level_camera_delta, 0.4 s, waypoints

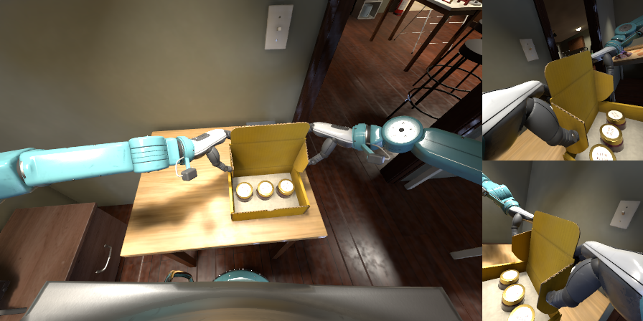R 170 419 327, -55 83 -9, -60 -31 74, 54, tips 15 12 124, 21 81 125, 4 81 125. L -19 419 308, 56 83 1, -44 31 -84, 54, tips 15 -13 124, 22 -81 125, 4 -81 125. Base. Camera 1371, 0 81 58, 100 0 0

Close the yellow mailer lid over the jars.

R496501486502485511498t502502500i500500501m500501500 L506502487504514489499t502498499i499500500m500500499 B499500500
